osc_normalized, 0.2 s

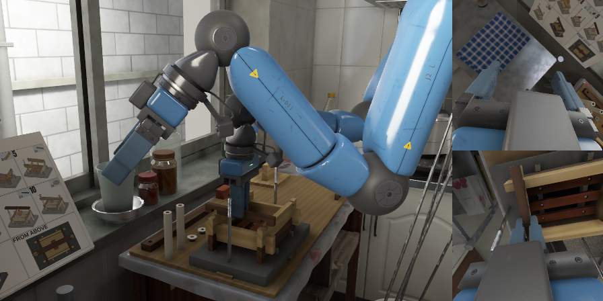R 438 122 143, 0 0 -100, -5 -100 0, 11. L 475 465 335, 55 34 -76, 53 -85 0, 94. Base. Camera 96 915 496, 42 -88 -24, -90 -43 1

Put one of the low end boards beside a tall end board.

[0.000, 0.000, -0.005, 0.006, 0.006, -0.001, 0.99, 0.000, 0.000, 0.000, 0.000, 0.000, 0.000, -1.00, 0.000, 0.000, 0.000]
